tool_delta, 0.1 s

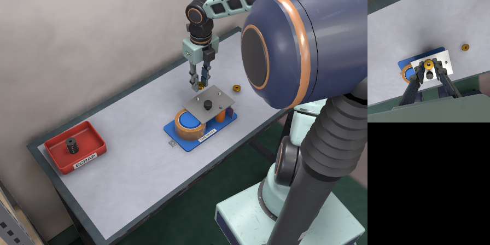R 49 865 886, 2 100 2, 80 -2 60, 27. Base. Camera 997, 0 77 64, 100 0 0

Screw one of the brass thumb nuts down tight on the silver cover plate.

R493488516501500489490 B500500500
